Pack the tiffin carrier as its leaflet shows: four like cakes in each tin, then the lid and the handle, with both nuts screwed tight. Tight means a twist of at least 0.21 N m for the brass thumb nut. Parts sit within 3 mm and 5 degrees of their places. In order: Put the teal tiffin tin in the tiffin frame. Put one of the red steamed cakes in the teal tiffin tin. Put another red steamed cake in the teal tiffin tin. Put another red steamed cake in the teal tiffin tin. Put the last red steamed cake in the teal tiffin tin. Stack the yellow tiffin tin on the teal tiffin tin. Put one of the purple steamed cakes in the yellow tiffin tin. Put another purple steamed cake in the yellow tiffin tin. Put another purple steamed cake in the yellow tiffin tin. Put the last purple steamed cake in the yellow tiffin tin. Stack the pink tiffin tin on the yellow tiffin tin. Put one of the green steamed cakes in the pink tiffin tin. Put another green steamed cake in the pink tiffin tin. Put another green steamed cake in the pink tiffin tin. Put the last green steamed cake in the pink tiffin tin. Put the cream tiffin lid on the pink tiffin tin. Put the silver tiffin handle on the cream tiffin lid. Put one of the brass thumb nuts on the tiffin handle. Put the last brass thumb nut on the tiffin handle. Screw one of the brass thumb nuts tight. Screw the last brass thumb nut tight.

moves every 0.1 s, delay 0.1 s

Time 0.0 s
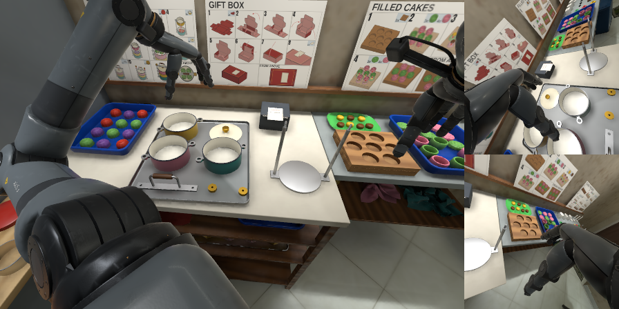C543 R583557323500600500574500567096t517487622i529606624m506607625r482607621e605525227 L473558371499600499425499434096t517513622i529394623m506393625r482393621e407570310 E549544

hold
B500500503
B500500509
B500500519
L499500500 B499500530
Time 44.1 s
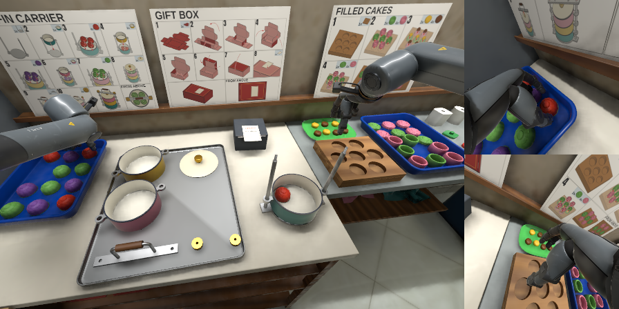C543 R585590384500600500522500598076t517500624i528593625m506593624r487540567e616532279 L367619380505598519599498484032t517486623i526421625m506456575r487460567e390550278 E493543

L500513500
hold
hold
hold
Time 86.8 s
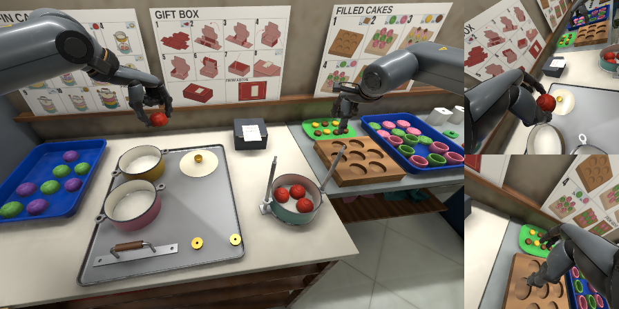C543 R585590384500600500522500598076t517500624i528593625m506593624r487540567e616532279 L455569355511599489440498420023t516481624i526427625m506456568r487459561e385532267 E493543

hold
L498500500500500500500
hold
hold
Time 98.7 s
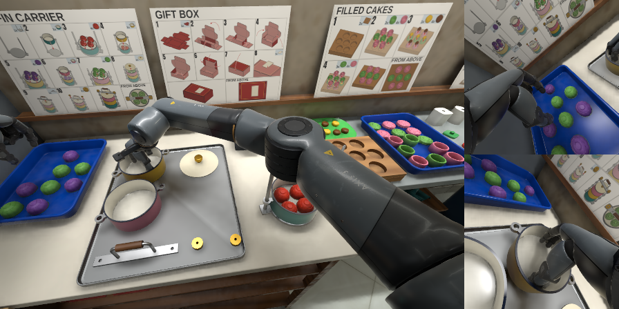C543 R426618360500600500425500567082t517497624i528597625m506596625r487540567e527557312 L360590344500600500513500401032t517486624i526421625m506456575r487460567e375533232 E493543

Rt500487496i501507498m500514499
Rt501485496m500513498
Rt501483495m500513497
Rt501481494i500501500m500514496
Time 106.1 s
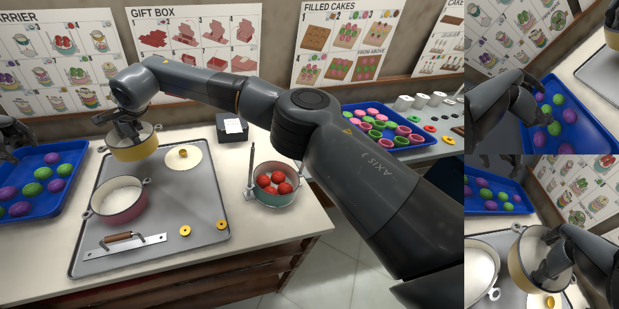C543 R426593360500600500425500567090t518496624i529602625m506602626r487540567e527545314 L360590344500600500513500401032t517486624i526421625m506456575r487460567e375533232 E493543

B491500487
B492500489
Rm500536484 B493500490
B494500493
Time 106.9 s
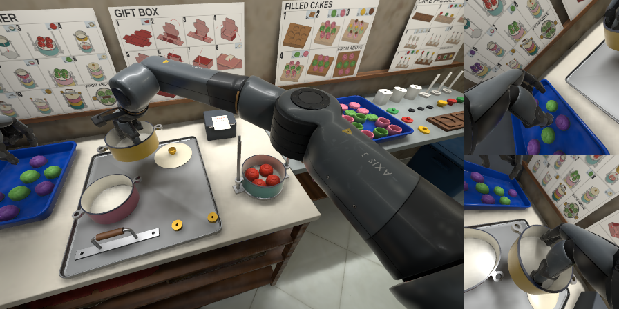C543 R426593360500600500425500567090t518496624i529603625m506602626r487540567e528545313 L360590344500600500513500401032t517486624i526421625m506456575r487460567e375533232 E493543

hold
B500500500
hold
hold
hold
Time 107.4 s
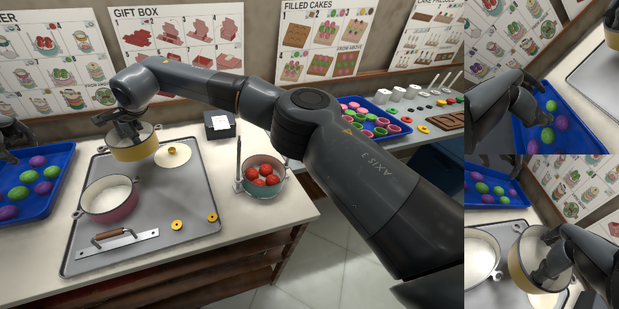C543 R426593360500600500425500567090t518496625i529603625m506602626r487540567e528545313 L360590344500600500513500401032t517486624i526421625m506456575r487460567e375533232 E493543

R500484500
R501467500
R508458499500501500500
R517459497
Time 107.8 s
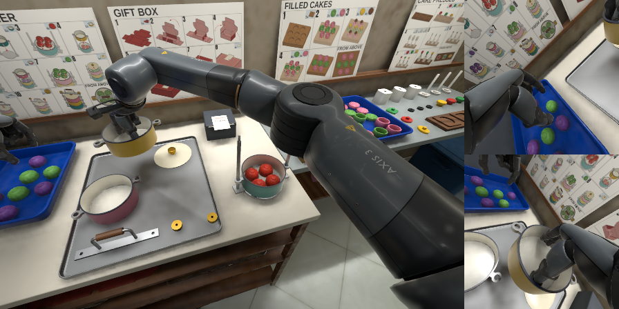C543 R427584360500600500425500567090t518496625i529603625m506602626r487540567e529539313 L360590344500600500513500401032t517486624i526421625m506456575r487460567e376533232 E493543

R530466495500502500500
R543474495500504500500
R549479494500504500500
R550479493499504500500m500537484
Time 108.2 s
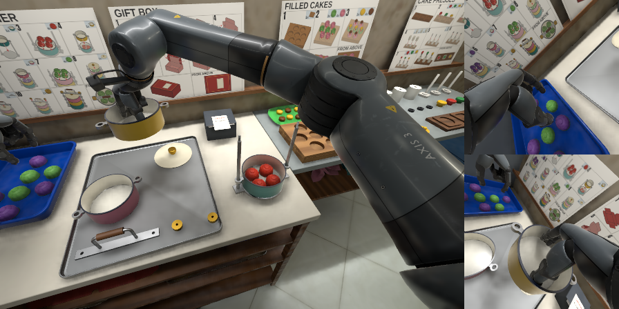C543 R438572359499600501428499569090t518496625i529603624m506602626r487540567e541533315 L360590344500600500513500401032t517486624i526421625m506456575r487460567e376533232 E493543

R549479493499504499500
R548479493499504499500
R549480493499505499500
R551482493499505499500m500536484
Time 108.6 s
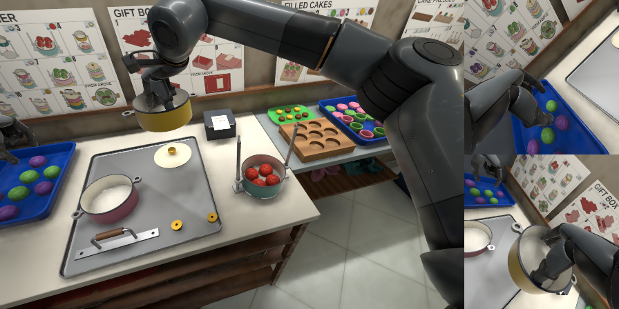C543 R459563356499600501432499573090t518496625i529603624m506603626r487540567e562528314 L360590344500600500513500401032t517486624i526421625m506456575r487460567e375533232 E493543

R552484493499504500500
R552487493499504500500
R552489493500505499500
R552490493500505499500
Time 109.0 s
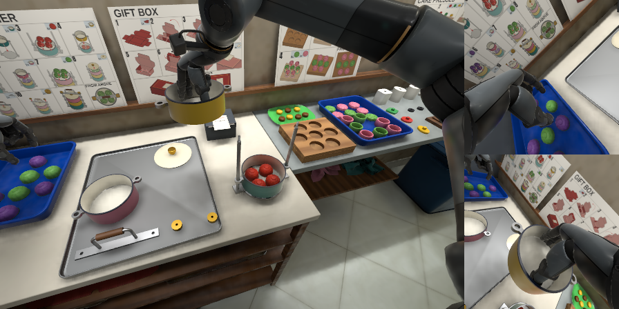C543 R481556354499600501437499578090t518496625i529603624m506603626r487540567e581526308 L359590344500600500513500401032t517486624i526421625m506456575r487460567e375533232 E493543

R552492493499504499500
R552494493499504499500
R554496493499505499500
R551499493499505500500
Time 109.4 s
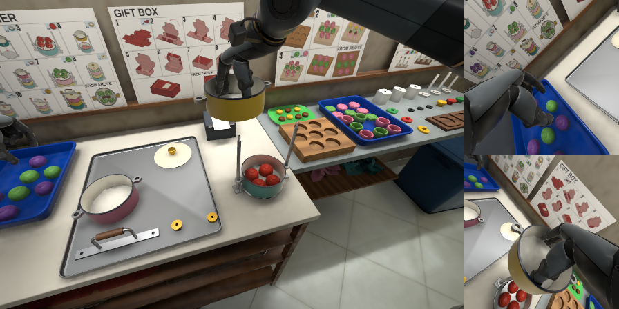C543 R507552351500600501444499583090t518496625i529603624m506603626r487540567e603527294 L360590344500600500513500401032t517486624i526421625m506456575r487460567e375533232 E493543

R543514494499504500500
R532532495m500535484
R517542498500501499500
R506543499e507504491
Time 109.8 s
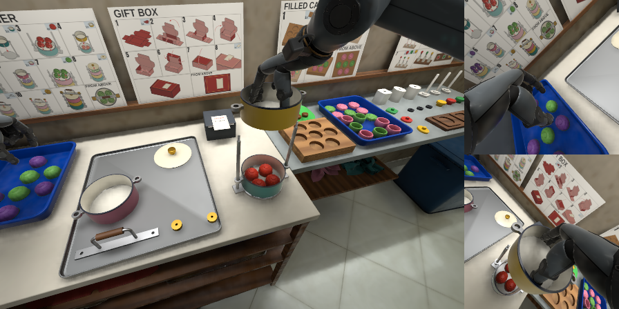C543 R523561349500600501448499585090t518496625i529603624m506602626r487540567e613530283 L359590344500600500513500401032t517486624i526421625m506456575r487460567e375533232 E493543

R500530500e503503497
R499512500
R500503499
hold
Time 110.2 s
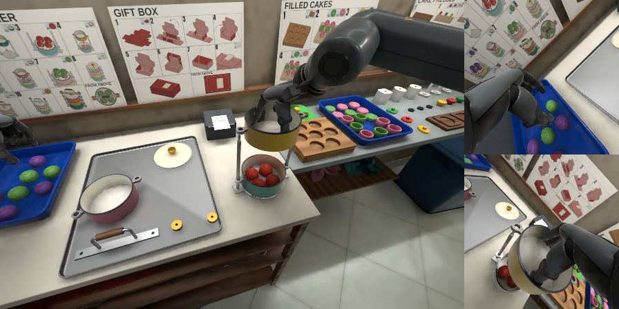C543 R524572349500600501448499585090t518496624i529604624m506602626r487540567e614531282 L360590344500600500513500401032t517486624i526421625m506456575r487460567e375533232 E493543

hold
R500499500m500536484
hold
hold
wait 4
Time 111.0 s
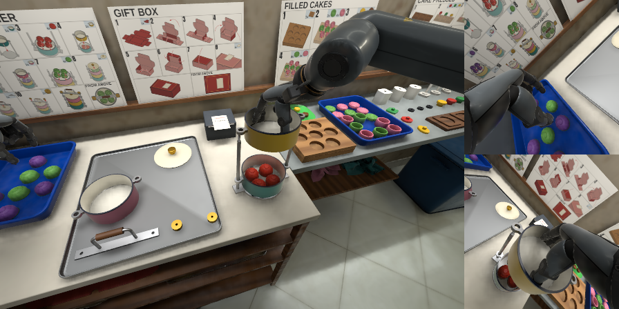C543 R524572349500600501448499585091t518496625i529604624m506602626r487540567e613531282 L359590344500600500513500401032t517486624i526421625m506456575r487460567e375533232 E493543

hold
hold
Rt505459478
hold
hold
Rt504459478
Rm500537484
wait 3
Rm500536484
hold
hold
R499502501500500501500
R498504501501501502500t503459478
R498508501
R499510500
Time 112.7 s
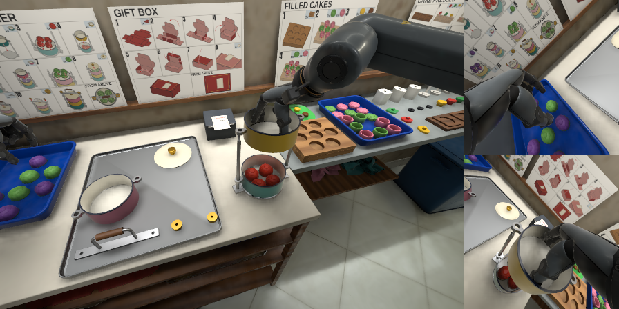C543 R524573349499600501448498586091t518496625i529604624m506603626r487540567e614531282 L359590344500600500513500401032t517486624i526421625m506456575r487460567e375533232 E493543

R500512500
R500511500
R500508500
R500505499
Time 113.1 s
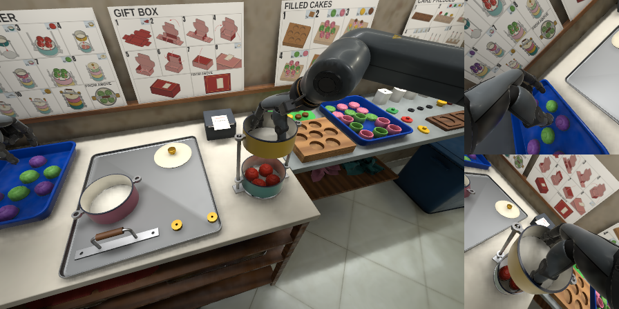C543 R523578349499600502449498586091t518496625i529605624m506603626r487540567e614533282 L359590344500600500513500401032t517486624i526421625m506456575r487460567e375533232 E493543

R500504499
R500503500m500535484
R500501500
hold
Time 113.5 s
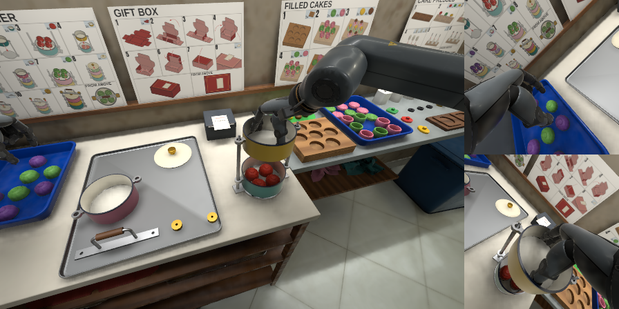C543 R523580349499600502449498586091t518496625i529605624m506602626r487540567e614533282 L359590344500600500513500401032t517486624i526421625m506456575r487460567e375533232 E493543

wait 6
Rm500536484
R500504499
R500518499501500501500t502459478
R500530500
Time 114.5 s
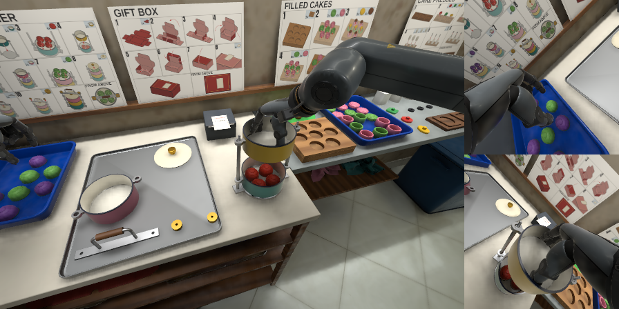C543 R523582349498600502449497586091t518496625i529605624m506602626r487540567e614533282 L360590344500600500513500401032t517486624i526421625m506456575r487460567e375533232 E493543

R501535500502500500500
R500534500
R500532499501500501500
R500526499501500501500
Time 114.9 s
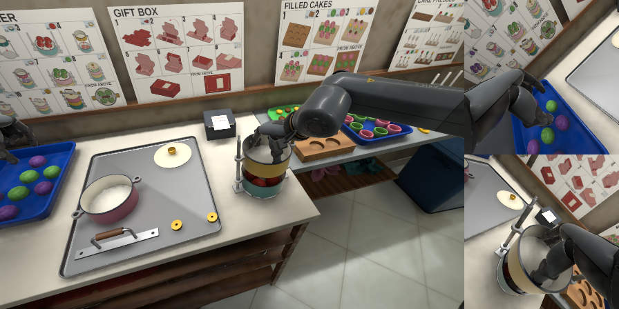C543 R523597349498600504449496586091t518496625i529605624m506602626r487540567e614537283 L359590344500600500513500401032t517486624i526421625m506456575r487460567e375533232 E493543

R500516499
R500509499t503459478
R500506500
R500505500
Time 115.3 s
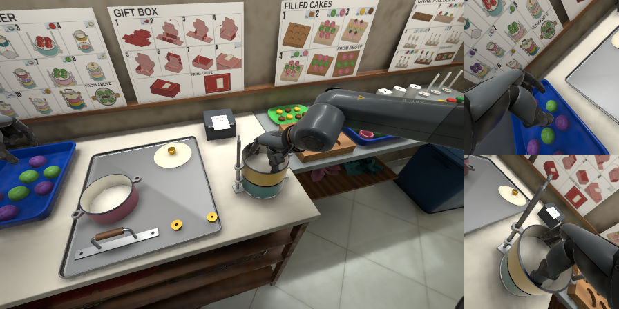C543 R523604349497600505449495586091t518496625i529605624m506602626r487540567e614540284 L359590344500600500513500401032t517486624i526421625m506456575r487460567e375533232 E493543

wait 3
Rm500537484
hold
hold
Rm500536484
hold
Rt501480493i500497501m500519493
Rt499496498i499492501m500501498
Rt499500499i499493501m500494499
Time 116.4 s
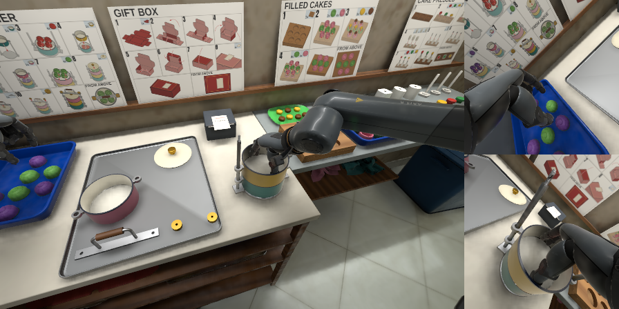C543 R523605349497600505449495586089t518497625i529602625m506602626r487540567e614540284 L359590344500600500513500401032t517486624i526421625m506456575r487460567e375533232 E493543

Rt499501499i500498499m500498499
Ri500503498m500497499
Ri500504498m500497500
Ri500504498m500498500
Ri500504498
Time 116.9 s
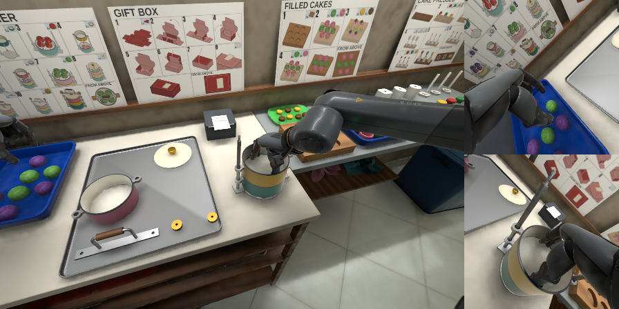C543 R523605349497600505449494586079t517499624i528593627m506595625r487540567e614540284 L360590344500600500513500401032t517486624i526421625m506456575r487460567e375533232 E493543

Ri500504498
Rt500506501i501506499m500497500r500500499
Rt500517501i500501500m500492500r500500497
Rt501527499i500494501m500487499
Rt501519499m500491499r500500497
Rt500483499i500504498m500508500r500500502
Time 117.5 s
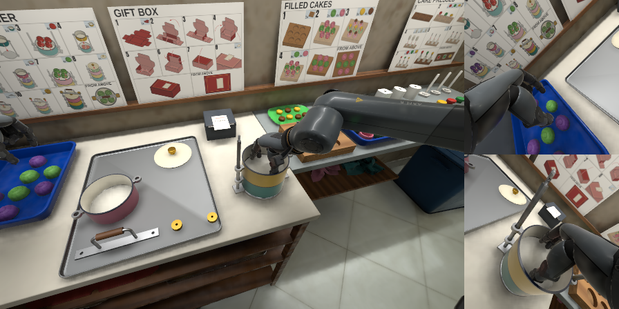C543 R523605349497600505449495586059t517515625i528593627m506587625r487541564e614540284 L359590344500600500513500401032t517486624i526421625m506456575r487460567e375533232 E493543

Rt499476500i501508497
Ri501506497
Ri500500499r500500501
R500497500 L499498502500499500500
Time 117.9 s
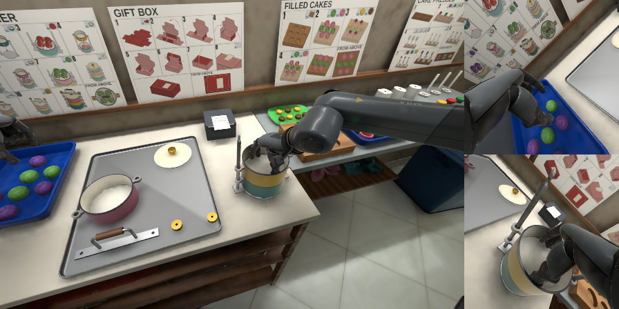C543 R523605349497600505449494586078t517500624i528596625m506594625r487540566e614540284 L359590344500600500513500401032t517486624i526421625m506456575r487460567e375533232 E493543

R500480500i500499500 L494489514500493499500
R500460500e502485493 L488480527501486497500
R500450500500505500500e498480495 L485477532501483497500
R500447501500511500500 L482479532501482497500
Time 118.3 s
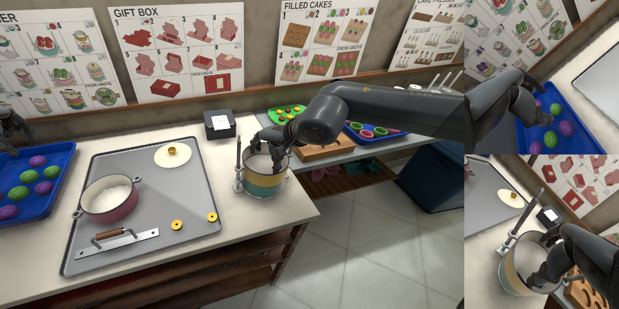C543 R523594349497600505450494586080t517499624i528595625m506595625r487540567e614535282 L356584352503600500526500403032t517486624i526421625m506456575r487460567e375537241 E493543

R500446501499514499500 L478482528501481497500
R501447501499514499500 L474484523501481497500
R505449503499515500500 L471487518501482498500
R513453506499516500500 L469490513502482498500
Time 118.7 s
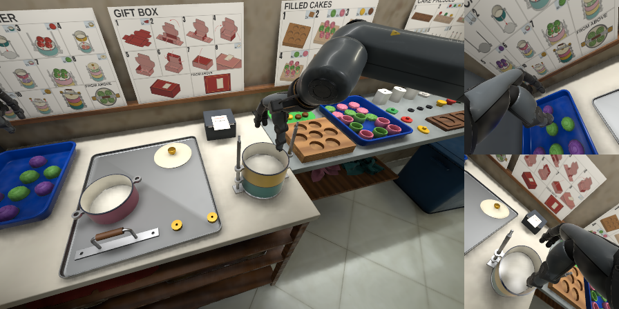C543 R524573349498600505466495594080t517499624i528595625m506595625r487540567e613530283 L347577363507600502549499413032t517486624i526421625m506456575r487460567e377539253 E493543

R527468512499515499500 L467493509502481498500
R541483517499513499500 L466497506502481498500
R549493520499512500500 L472512504502482498500
R551498520499512500500 L480527503502482499500
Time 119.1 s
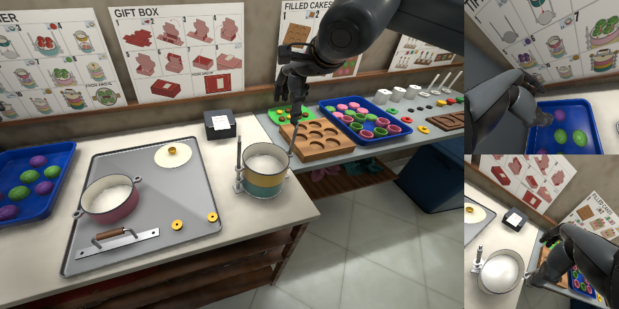C543 R535559354500600503487496599080t517499624i528595625m506595625r487540567e613527281 L334574367510599507570498429032t517486624i526421625m506456575r487460567e382541264 E493543

R551500517499512500500 L489541501502483499500
R551500513499511499500 L495550500503485499500e495515496
R552500508500512499500 L499555499503485499500e496516495
R553500505500512500500 L500554499503485499500e499519499
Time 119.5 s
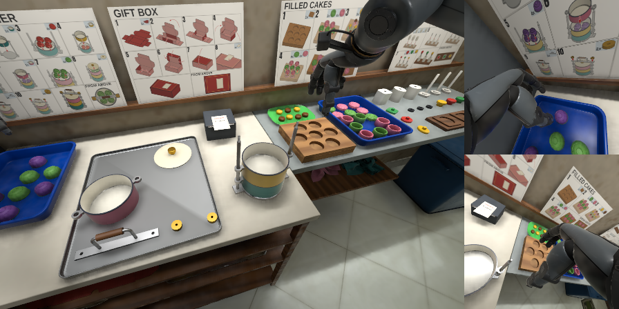C543 R557559362500600502505498600080t517499624i528595625m506595625r487540567e617528273 L328591368510599512586498449032t517486624i526421625m506456575r487460567e382548266 E493543

R553501501499511500500 L501552500502486499500e503520504
R553500498499511500500 L501549500502488499500
R552500495499512499500 L500530500501493500500
R552501492500512499500 L499511499
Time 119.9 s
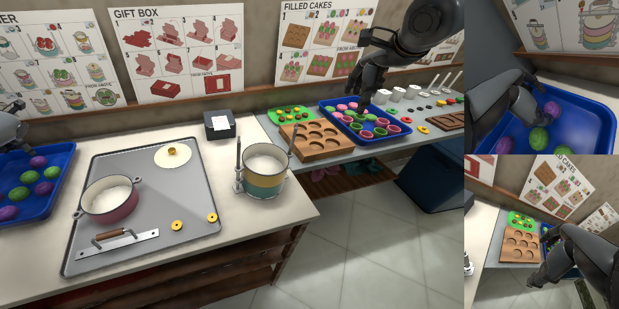C543 R580559363500600501522499598080t517499624i528595625m506595625r487540567e620527263 L328613368509598517595498468032t517486624i526421625m506456575r487460567e383556267 E493543

R547507492500510500500
R540513493500508500500
R522510497
hold
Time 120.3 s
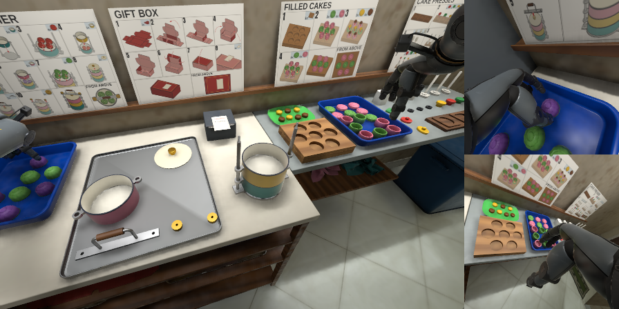C543 R601563360500600500538500593080t517499624i528595625m506595625r487540567e622526254 L328616368508598518595498470032t517486624i526421625m506456575r487460567e383557268 E493543

R499500500
R499500499500501500500
hold
hold
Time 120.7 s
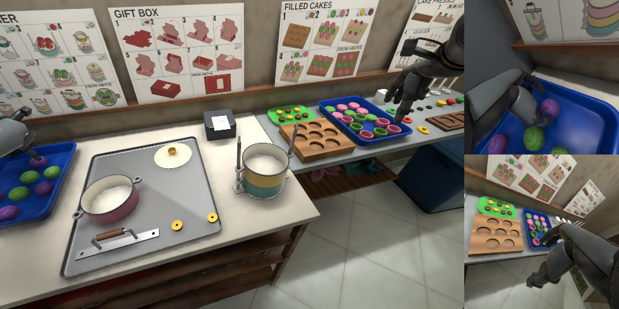C543 R602563360500600500538500592080t517499624i528595625m506595625r487540567e622526253 L328616368508598518595498470032t517486624i526421625m506456575r487460567e384557268 E493543

L501509500
L500518500
L500520500
L500515500
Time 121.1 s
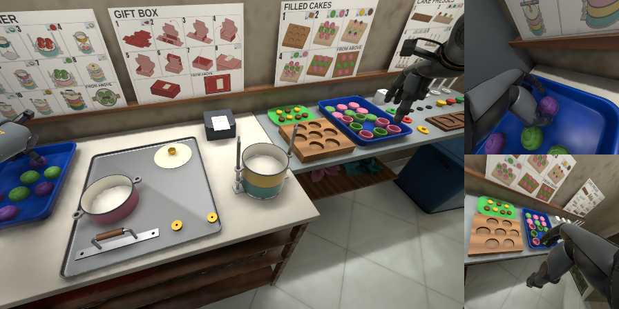C543 R602563360500600500539500592080t517499624i528595625m506595625r487540567e622526253 L328620368508598517595498470032t517486624i526421625m506456575r487460567e384559268 E493543

L500508500
L500502500
R500499500
hold
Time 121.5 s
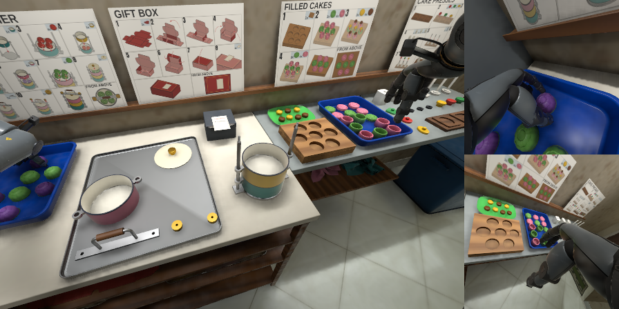C543 R602563360500600500539500592080t517499624i528595625m506595625r487540567e622526253 L328624368508598518595498470032t517486624i526421625m506456575r487460567e385561269 E493543

Lt500497500i500503500
Lt500495500i500505500
Li500506500
Lt500495500i500506500
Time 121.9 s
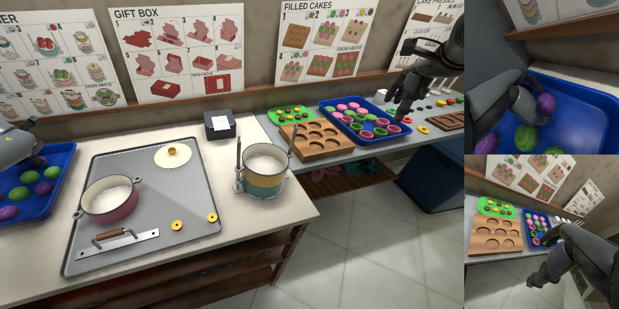C543 R602563360500600500539500592080t517499624i528595625m506595625r487540567e622526253 L328624368508598518595498470027t517484624i526424625m506456575r487460567e385561269 E493543

Lt500498499i500504499
Lt501496499i500505499m500500497r500500498
L500497500r500500497
L503482500t501493499i500505499m500500497r500500497
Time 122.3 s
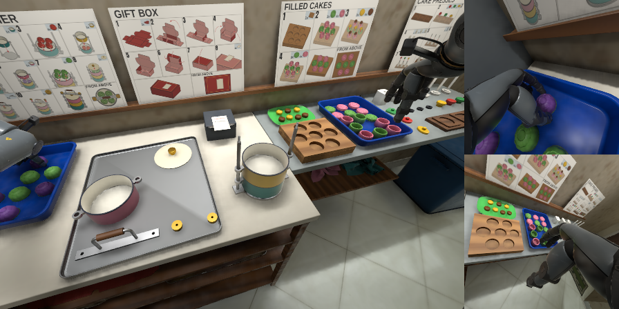C543 R602563360500600500538500592080t517499624i528595625m506595625r487540567e622526253 L328624368508598518595498470026t517483624i526426625m506456572r487460565e385561269 E493543

L508467500500501500500m500500497r500500497
L525466499500506500500
L542473499500510499500
L550478500500511499500t501495500m500500498r500499498e489482479
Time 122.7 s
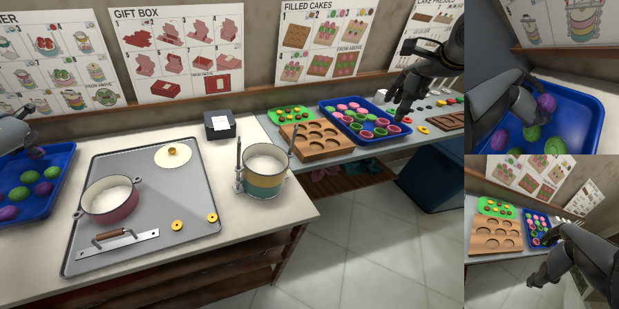C543 R602563360500600500538500592080t517499624i528595625m506595625r487540567e622526253 L336612368509598517593498464024t517482623i526426625m506456570r487460562e381556264 E493543

L551479500500511500500e493484485
L551480500500511500500e495485486
L551479500500512499500
L551479500499512499500
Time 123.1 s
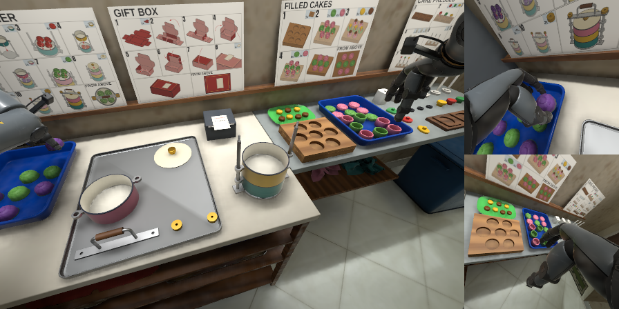C543 R602562360500600500538500592080t517499624i528595625m506595625r487540567e622526253 L358603368511598516586499449024t517481624i526426625m506456568r487459560e378548256 E493543

L550480500499511499500
L550480501500511499500
L550479501500511499500
L551478500500512500500
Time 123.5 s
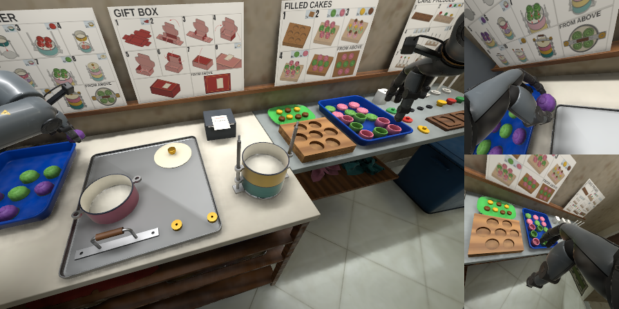C543 R602562360500600500538500592080t517499624i528595625m506595625r487540567e622526253 L380594368514598514576498435023t517481624i526426625m506456568r487459560e377545255 E493543

L550480500499512500500e503493506
L551479500499511499500e504492508
L551479500500511499500
L551480500500511500500
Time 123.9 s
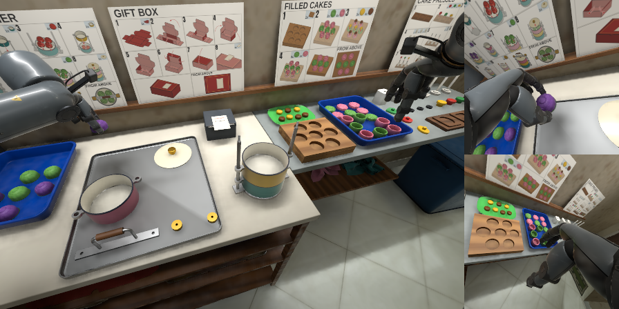C543 R602562360500600500538500592080t517499624i528595625m506595625r487540567e622526253 L405584368517598511563498422023t517481624i526427625m506456568r487459560e379542258 E493543

R500500500 L551481500500511500500
L551482498499512500500
L552484496499512500500
L552486495500512499500e509495515
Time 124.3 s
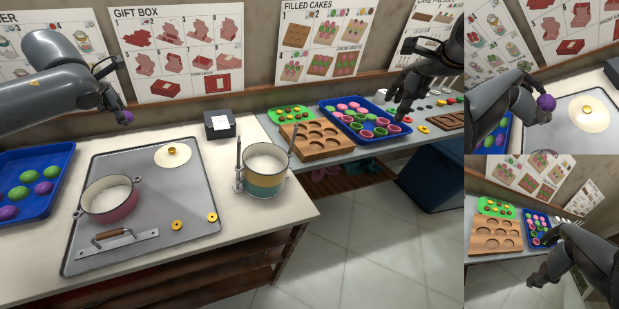C543 R602562360500600500539500592080t517499624i528595625m506595625r487540567e622526253 L425576368518598508550498413023t517481624i526427625m506456568r487459560e381541263 E493543

L552488493500512499500
L553490491500512500500
L553492490500512500500
L553493490500512499500
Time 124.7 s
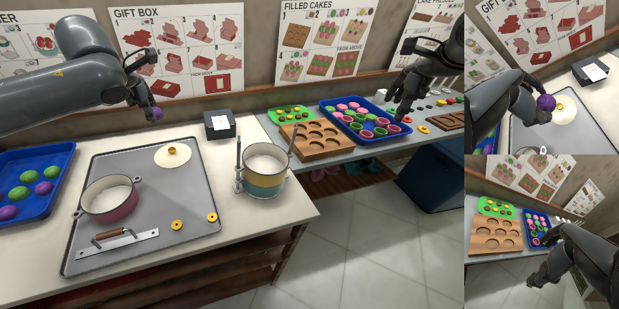C543 R602562360500600500539500592080t517499624i528595625m506595625r487540567e622526254 L448572365519598504534498406023t517481624i526427625m506456568r487459560e386540271 E493543

L553493489500512499500e516496519
L553494488500512500500
L553494488500512500500
L553495488500512500500
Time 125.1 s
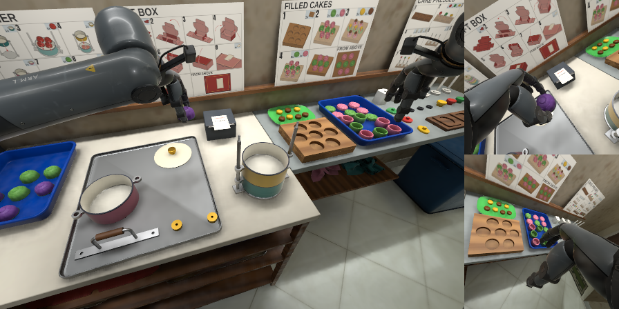C543 R602562360500600500539500592080t517499624i528595625m506595625r487540567e622526254 L474569360520598500514497401023t517481624i526427625m506456568r487459560e395539282 E493543

L552494488500512499500
L552494488500512499500e526496520
L553494489500512500500e527495519
L553494488500512500500e531495519
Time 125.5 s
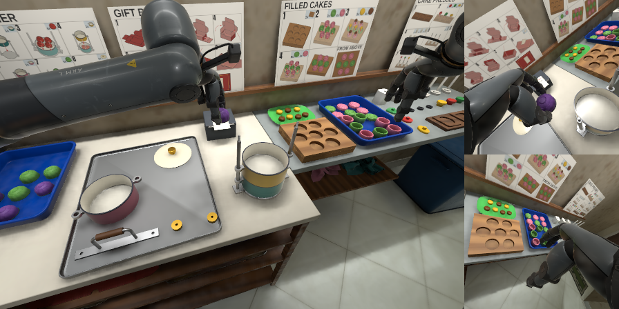C543 R602562360500600500539500592080t517499624i528595625m506595625r487540567e622526253 L494567355520598497498497400023t517481624i526427625m506456568r487459560e403538288 E493543

L553495488500512499500e531496517
L553495488500512499500
L551498488500512500500
L545511490500510500500
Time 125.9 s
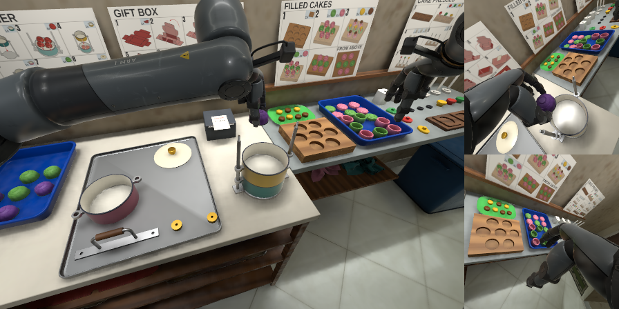C543 R602562360500600500538500592080t517499624i528595625m506595625r487540567e622526253 L518565350519598493479497402023t517481624i526427625m506456568r487459560e417536296 E493543

L536527492500508499500t500496499i500505499
L520542496500505499500
L506551499e499522502
L500553500
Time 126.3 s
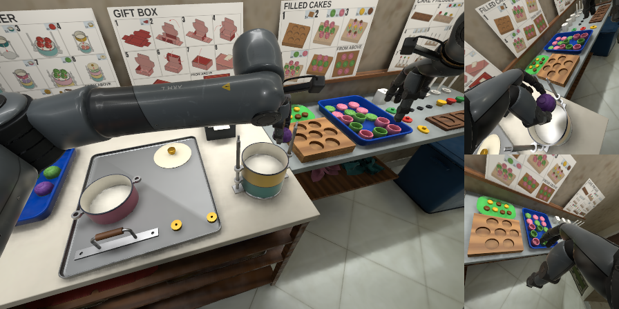C543 R602562360500600500539500592080t517499624i528595625m506595625r487540567e622526253 L530578347518598491469496405023t516481623i526427625m506456568r487459560e427541301 E493543

L499547500
L500531500
L500514500
hold
